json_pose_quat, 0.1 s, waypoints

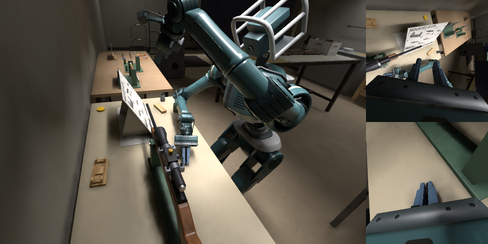R 371 81 15, 21 72 -66, 96 -28 0, 7. L 474 -5 476, 12 -70 -71, -51 -65 56, 30. Base. Camera 622 625 629, -31 -77 -55, -94 33 7
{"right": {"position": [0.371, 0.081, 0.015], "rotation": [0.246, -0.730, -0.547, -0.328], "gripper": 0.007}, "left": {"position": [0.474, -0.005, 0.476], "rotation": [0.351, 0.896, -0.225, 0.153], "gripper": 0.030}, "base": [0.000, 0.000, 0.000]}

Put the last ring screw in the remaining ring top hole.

{"right": {"position": [0.371, 0.081, 0.042], "rotation": [0.243, -0.730, -0.548, -0.329], "gripper": 0.000}, "left": {"rotation": [0.350, 0.896, -0.224, 0.155], "gripper": 0.031}, "base": [-0.001, -0.001, 0.000]}
